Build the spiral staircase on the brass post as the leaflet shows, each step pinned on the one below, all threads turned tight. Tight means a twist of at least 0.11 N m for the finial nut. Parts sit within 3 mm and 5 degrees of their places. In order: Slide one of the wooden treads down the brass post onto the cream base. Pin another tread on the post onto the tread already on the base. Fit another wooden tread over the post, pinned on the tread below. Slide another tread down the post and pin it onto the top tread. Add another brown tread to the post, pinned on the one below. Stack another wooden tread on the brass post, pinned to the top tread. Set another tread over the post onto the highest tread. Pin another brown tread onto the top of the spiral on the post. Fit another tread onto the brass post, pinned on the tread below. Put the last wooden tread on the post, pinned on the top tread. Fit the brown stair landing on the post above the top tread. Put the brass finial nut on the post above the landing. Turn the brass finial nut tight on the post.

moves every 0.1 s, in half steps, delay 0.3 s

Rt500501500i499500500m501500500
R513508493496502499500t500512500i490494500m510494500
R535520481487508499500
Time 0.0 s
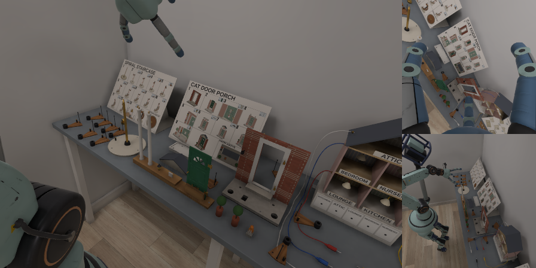C532 R479521397525558577594466495142t500418647i571541647m429541647e451491263

R556534470482512499500t500511499i491495499m509495499
R571542463476514499500t500507499i491495499m509495499
R580548460472516501500t500506500i490495500m510495500
R583552460469514504500t500505500i490494500m510494500
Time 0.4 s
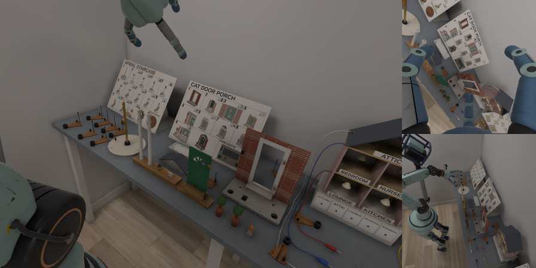C532 R486526393529563571593464493124t500430647i561535647m439535647e446490265

R584554458469512504500t500506500i489494500m511494500
R584554458470512505500t500507500i490494500m510494500
R584554461472510506500t500508500i490494500m510494500
R585558463472508509500t500508500i490494500m510494500
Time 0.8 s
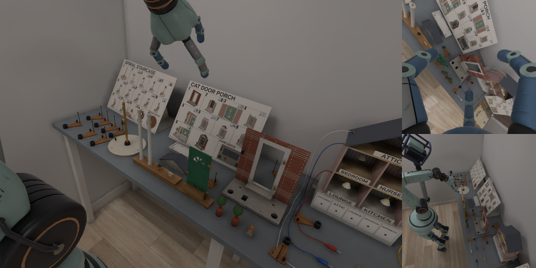C532 R503537384534577553593464492101t500438647i549528647m451528647e439487276

R585558465475508509500t500508500i490494500m510494500
R585560465476506510500t500509500i490494500m510494500
R584562467479506510500t500510500i490494500m510494500
R581564467480504509500t500512500i490494500m510494500
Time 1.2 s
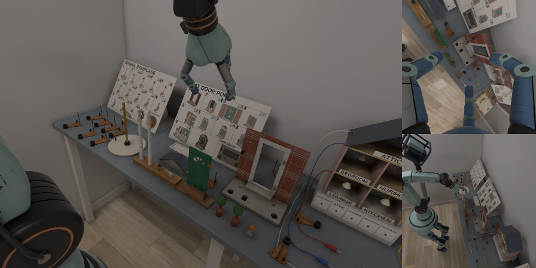C532 R521549376531588535595469493076t500447646i537522647m463522647e442484292

R580568466483504509500t500512500i489494500m511494500
R577568466485504510500t500512500i489494500m511494500
R574570466485502510500t500512500i489494500m511494500
R571574463485500510500t500512500i490494500m510494500
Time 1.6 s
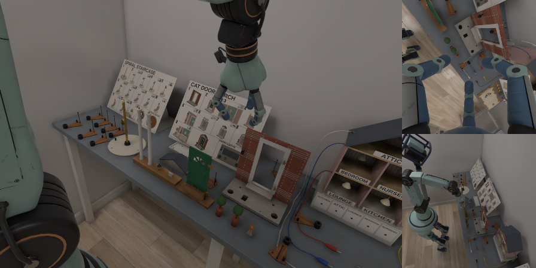C532 R538563368525594522597476494049t500461647i526515647m474515647e455484306

R568576460488502510500t500512500i495497500m505497500
R563576457489502509500t500512500i496498500m504498500
R557576455489500509500t500503499i495497498m505497498
R554580452490500510500t500510495i483490491m517490491
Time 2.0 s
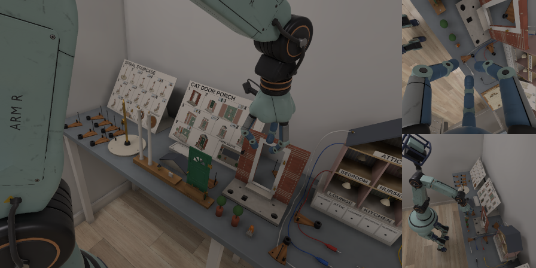C532 R554579360516598511599484495022t500476647i514508647m486508647e472488316

R550580451493502510500t500504498i495497497m505497497
R544584448493502510500t500512496i489493493m511493493
R538586448493500510500t500499503i506505503m494505503
R533588448495500509500t500495503i504504503m496504503
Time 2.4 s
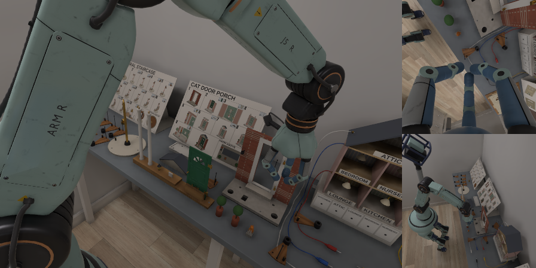C532 R566596350508600505600492495002t500486644i506502643m494502643e488495320

R523592458496502507500t500496502i502503502m498503502
R512596476t500499501i504502502m496502502
R504586490499500501500
R500566497
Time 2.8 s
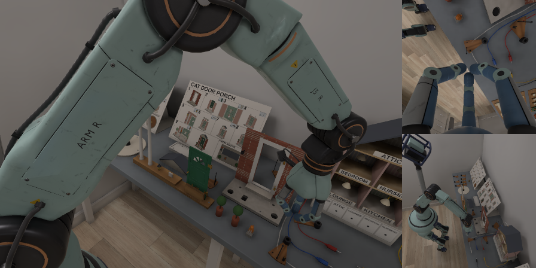C532 R573615340501600501600500495010t500484646i510506646m490506646e503504321

R499540499
hold
R499502501
hold
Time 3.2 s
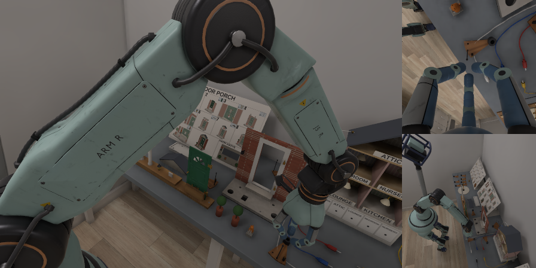C532 R573630338500600500600500495013t500485646i512507647m488507647e510511322

hold
R499506499
R497514500
R494520500
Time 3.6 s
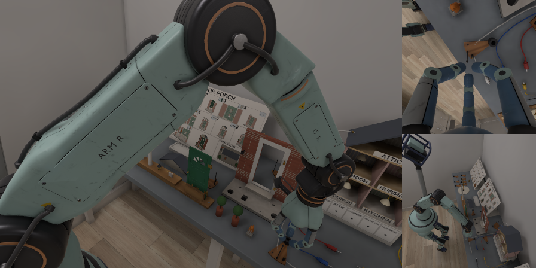C532 R573630338500600500600500495013t500485646i513507647m487507647e510511322

R494522500499500499500
R497522500
R500522500
R500522500
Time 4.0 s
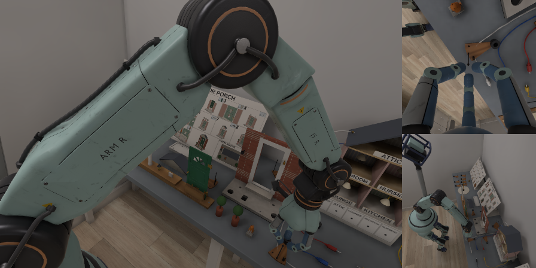C532 R572634338500600500600500495013t500485646i513507647m487507647e511512323

R500522500
R500520500
R500516500
R500510500
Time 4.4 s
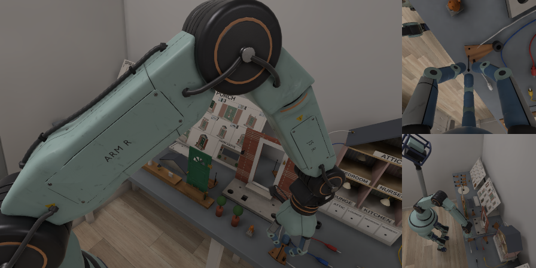C532 R572639338500600500600500495013t500485646i513507647m487507647e513515324

hold
hold
Rt500505500i495498500m505498500
hold
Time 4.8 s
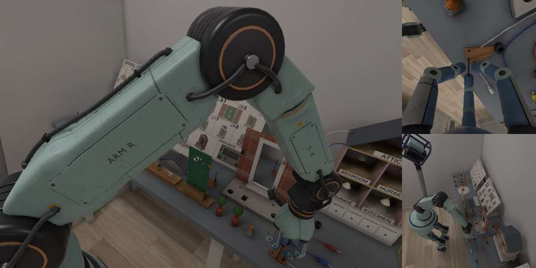C532 R572641338500600500600499495013t500485646i513507647m487507647e514516324

Rt500505500i495498500m505498500
Rt500505500i495497500m505497500
Rt500505500i495497500m505497500
Rt500502499i497498498m504498498
Rt500505496i493496494m508495494
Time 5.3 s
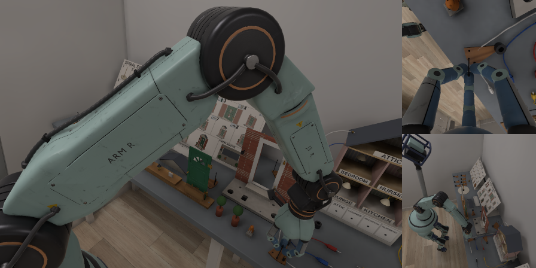C532 R572641338501600500600499495004t500490647i509505647m491505647e514516324

Rt500508494i489493491m511493491
R500498500
R500490500i490494494m510494494
R500482500
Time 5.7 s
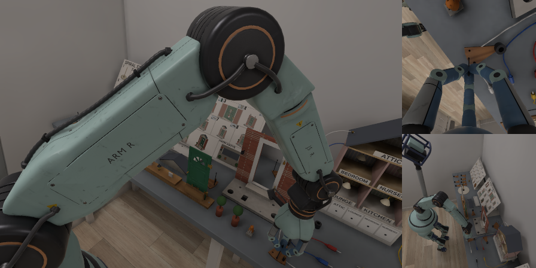C532 R572641338500600500600499495001t500491646i507504647m493504647e514516324

R500470500
R500460500
R500452500
R500450500
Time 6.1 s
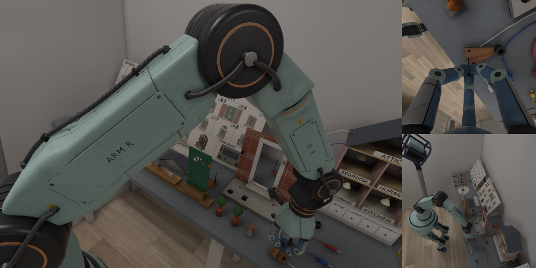C532 R572638338500600500600500495000t500492646i507504646m493504646e512514323

R500458500
R500470500
R500486500
hold
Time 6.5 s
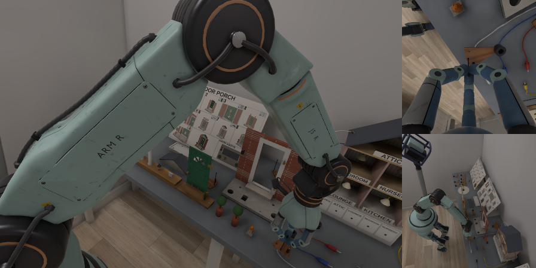C532 R572628338501600500600499495000t500492646i507504646m493504646e507509322

hold
R485480507500504500500
R465458514500510500500
R440444520500518500500
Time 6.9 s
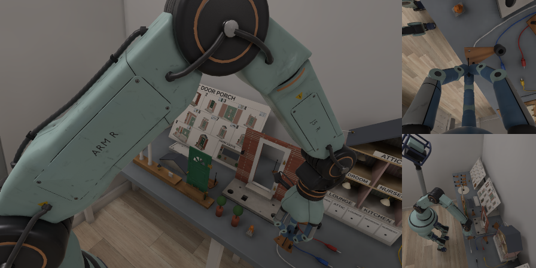C532 R572625338501600500600499495000t500492646i507504646m493504646e507508322

R420442526499524501500
R410444530499526501500
R406446532499530501500
R407448533500534503500
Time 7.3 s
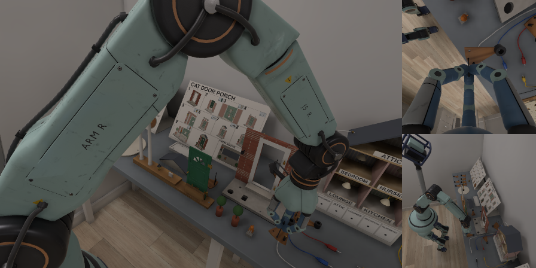C532 R562616341501600500599499485000t500492646i507504646m493504646e495499321

R407450536500534503500
R410450542499536501500
R412448549499538501500
R418448554501538501500
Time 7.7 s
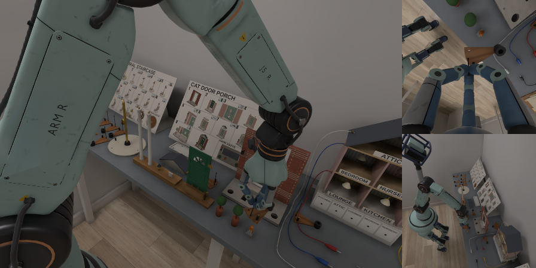C532 R542605348500600499593499463000t500492646i507504646m493504646e477490318

R421448560501538501500
R425448564499536501500
R429448568499536501500
R432448574500536500500
